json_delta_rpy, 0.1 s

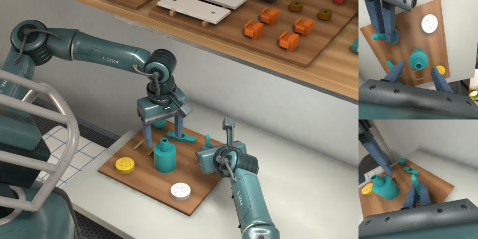R 568 80 63, 25 83 -50, 96 -28 1, 11. L 483 150 103, -1 0 -100, -98 18 1, 70. Base. Camera -102 -718 1007, 46 63 -63, 80 -60 -1

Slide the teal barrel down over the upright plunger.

{"right": {"grip": 0.00}, "left": {"position": {"x": -0.6, "y": -2.1, "z": -7.0}}}
